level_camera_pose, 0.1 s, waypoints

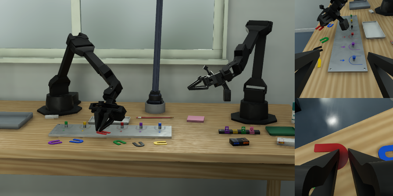R -184 504 1646, -30 70 -65, -90 3 44, 12. L 179 371 1781, -91 42 -3, 4 15 99, 66. Camera 562, 0 23 97, 100 0 0
R454626661470570435410503544012 L545593695409542497504515599066

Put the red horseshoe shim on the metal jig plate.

R455623664483567428403501525008 L545593695410542497504515599066
